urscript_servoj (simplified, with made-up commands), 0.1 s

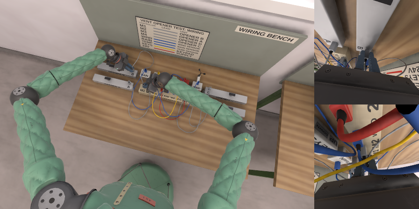R joints 63 24 -87 92 80 -49 -27, 744 148 68, 1 59 -80, -100 1 0, 13. L joints 66 50 -86 83 112 -57 -72, 836 269 63, -1 -59 -80, 100 -1 0, 13. Torso joints 810. Base. Camera 304 -46 1265, 27 7 -96, 24 -97 0
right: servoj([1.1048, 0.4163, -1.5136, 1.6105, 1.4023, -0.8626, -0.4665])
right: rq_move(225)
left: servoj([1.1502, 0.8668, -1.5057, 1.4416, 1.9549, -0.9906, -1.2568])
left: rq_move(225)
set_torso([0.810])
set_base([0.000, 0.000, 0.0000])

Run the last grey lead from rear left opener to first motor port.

right: servoj([1.1035, 0.4074, -1.5236, 1.5984, 1.3885, -0.8678, -0.4609])
right: rq_move(255)
left: servoj([1.1497, 0.8621, -1.5165, 1.4390, 1.9319, -0.9801, -1.2388])
left: rq_move(254)
set_torso([0.809])
